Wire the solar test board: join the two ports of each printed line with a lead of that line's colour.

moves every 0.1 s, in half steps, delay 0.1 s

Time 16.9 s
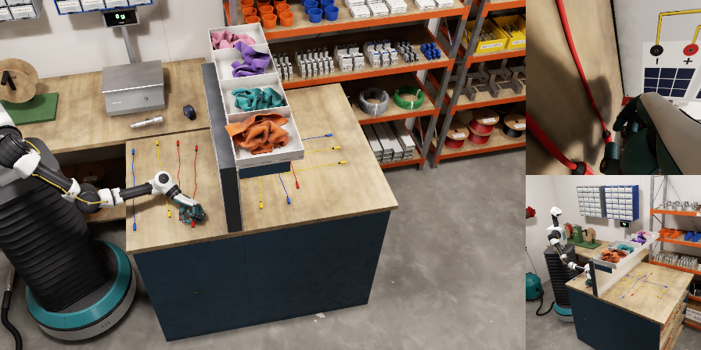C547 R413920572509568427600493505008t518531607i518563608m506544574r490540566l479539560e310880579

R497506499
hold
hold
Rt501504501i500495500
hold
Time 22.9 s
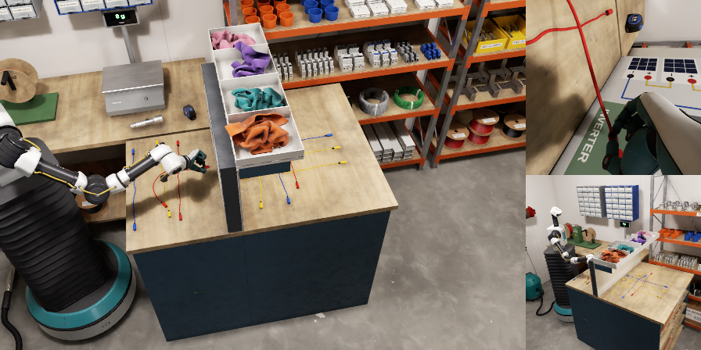C547 R425898633572569510484503599002t517535607i518558608m506545563r490543556l478542551e322870581

R497494499t503521487i505480485m500500499r499501499
Rt503517490i504483488m500501498r499501498l500501499
Rt502512493i503487491
Rr500500499
Rm500499501r500500501l500500501
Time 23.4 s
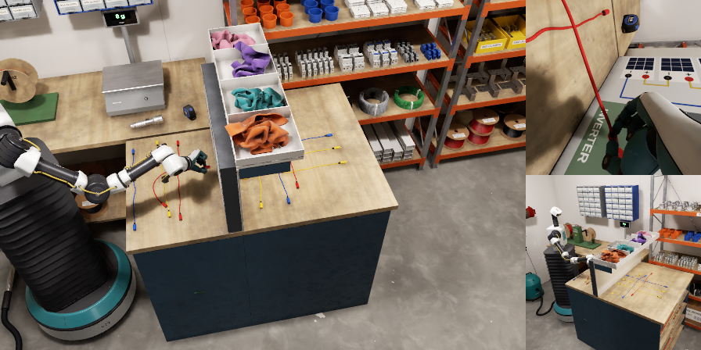C547 R426898633571569512483500599003t517534606i518558608m506546561r489544554l478543550e323868580

hold
hold
R503496501500498500500
R509496501500496500500
R511494500500496500500
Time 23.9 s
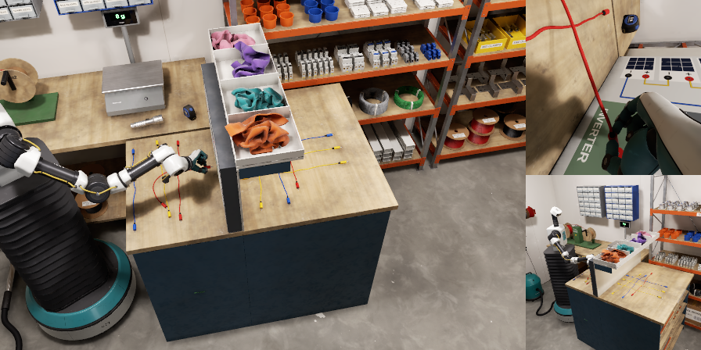C547 R427898633571569513482500598002t517534606i518558608m506545562r490544555l477543551e323868581

R511494502500496500500
R511496502
R512496504
R507496502
hold
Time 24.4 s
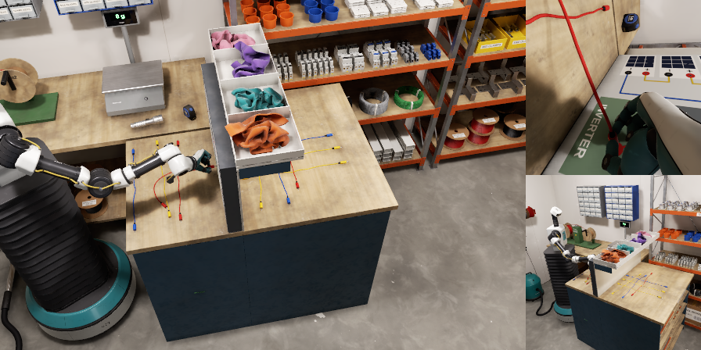C547 R431898634570570515480500598002t517534606i518558608m506545562r490544555l477543551e327863583

Rt501513493l501499500
Rt501512494
R498496501
R499494503
R501494502
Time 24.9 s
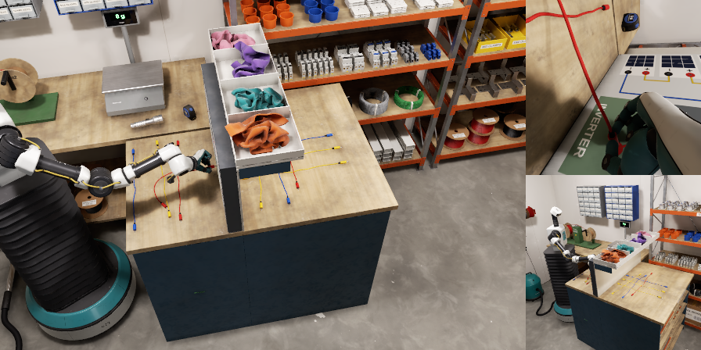C547 R431898633570570514480500598002t517534606i518557608m506545562r490544555l478542551e327863584

R503494503500502500500t501515492i503485490
R505496502t502518490i504483488
R505496502500500500500t502520488i504481486
R505496502t502522486i504479484
Rt503525484i505477482
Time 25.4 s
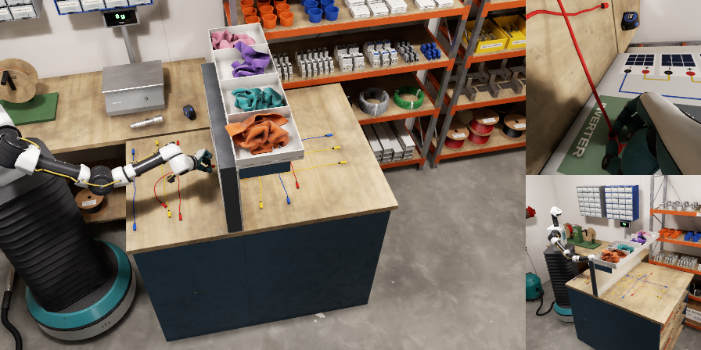C547 R432898634570570514480500598002t517534606i519557608m506545562r490544555l478542551e328861585

Rt503526483i505477481
hold
Rt504525483
hold
Rt503520488i504481487
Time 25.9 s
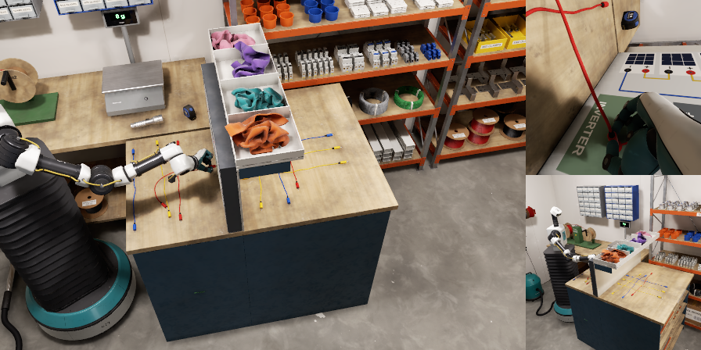C547 R433898634570570514480500598002t516534606i519557608m506545562r490544555l478542551e328861585

Rt501507496i501493496
R498496501501500497500t500499500i500501500
R496498499503502480500t500497500i500503500
R489500498507502461500t500494500i500505500
R480504499510502452500t500494501i499507500m500499505r500498504l501499504
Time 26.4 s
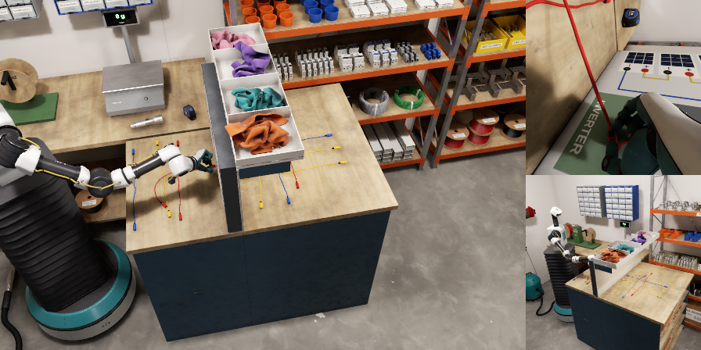C547 R433898634577563514481500598005t517532606i519559608m506545562r490544555l478542551e327863584

R480500499511502447500t500498500i499505500m500498507r500497506l500499503
R481502501511502447500t501500500i499502500m500498508r501496505l501498506
R484502502508502452500m500500506r500499505l500499503
R489502500504502469500m500501505r500500504l500500503
R494498500502500487500l500500502
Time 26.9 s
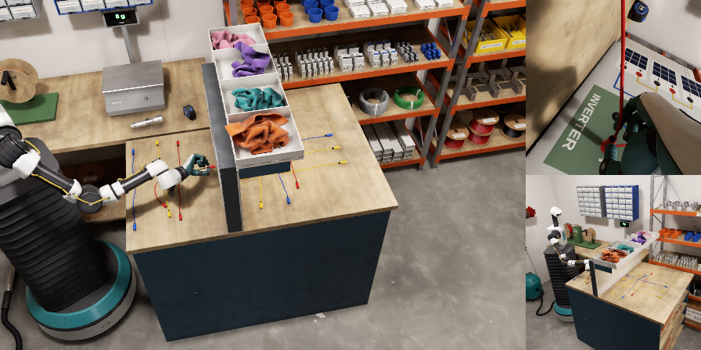C547 R430898633596524516483500599010t517529606i518565608m506543571r490540563l478540556e314876574

R496494501m500500502r500500502
Rr500500502l501500501
Rl501500501
hold
hold
Rl500499501
hold
R496494499
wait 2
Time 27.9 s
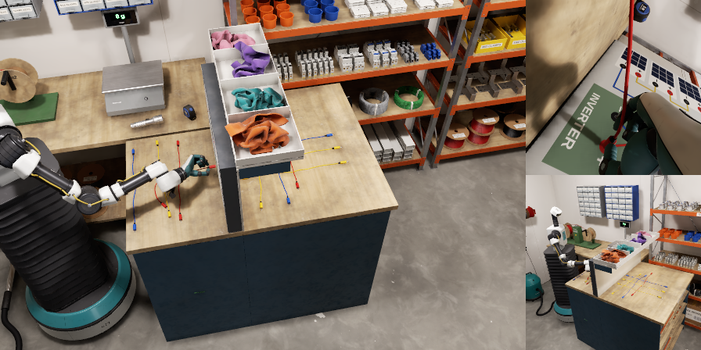C547 R430898633596521517483500599010t518529606i518565608m506543574r490540566l479539560e313877573

R496496501t500505500i501495500
hold
Ri501495500
Rt500502500i500495500
Ri500495500
